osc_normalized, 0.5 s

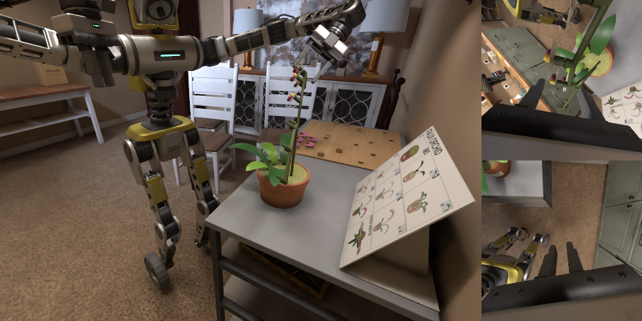R 304 -279 1165, 14 0 -99, 49 -87 7, 19. L 516 226 1165, -26 -62 -74, 73 38 -57, 64. Base. Camera 899 -433 1244, -63 62 -46, 70 71 0

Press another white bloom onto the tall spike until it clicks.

[0.000, 0.000, 0.000, 0.000, 0.000, 0.000, 0.65, -0.026, -0.068, -0.084, 0.000, 0.000, 0.000, 0.76, 0.000, 0.000, 0.000]
